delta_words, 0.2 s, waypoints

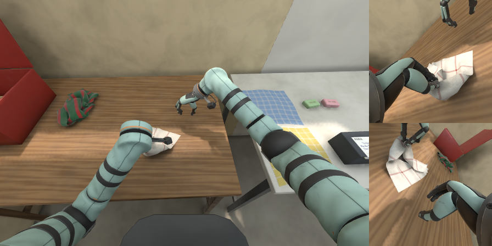R 9 493 438, 0 100 0, -99 0 17, 37, tips 13 14 104, 17 64 106, 3 64 105. L -136 488 291, 0 100 0, 30 0 -96, 0, tips 14 -29 104, 18 -40 105, 4 -36 104. Base. Head 0 46. Camera 1375, 0 79 61, 100 0 0

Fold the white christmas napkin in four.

R left 8 down 6 near 7 cw 1 open 1t500500500i500500500m500500500 L right 0t502474488i497519490m500507496 B500500500
